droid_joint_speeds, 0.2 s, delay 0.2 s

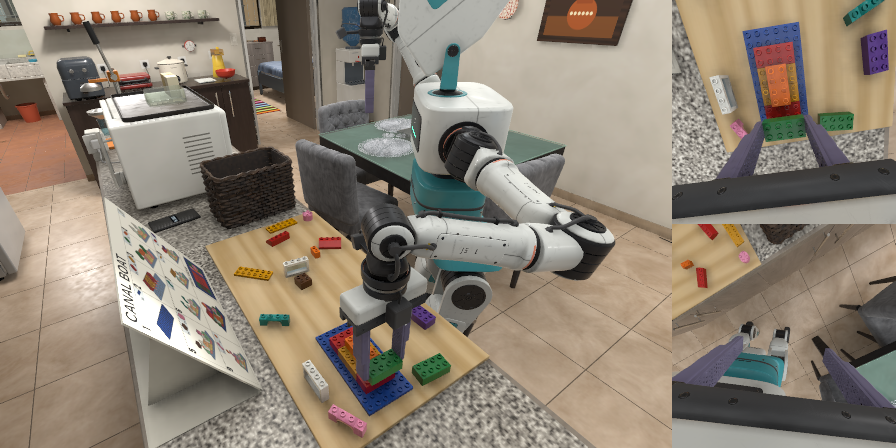R joints 150 36 -99 110 -36 99 -106, 275 -131 333, 0 0 -100, 0 -100 0, 128. L joints 106 110 -93 100 87 -103 -65, 248 613 82, 0 0 -100, -81 -58 0, 62. Torso joints 397. Base. Camera 275 1017 601, 9 -85 -52, -100 -8 -3

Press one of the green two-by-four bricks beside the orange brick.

[0.00, 0.00, 0.00, 0.00, 0.00, 0.00, 0.00, 0.00, -0.04, 0.01, -0.08, 0.00, -0.01, 0.12, 0.00, 0.59, 0.000, 0.000, 0.000, 0.00]
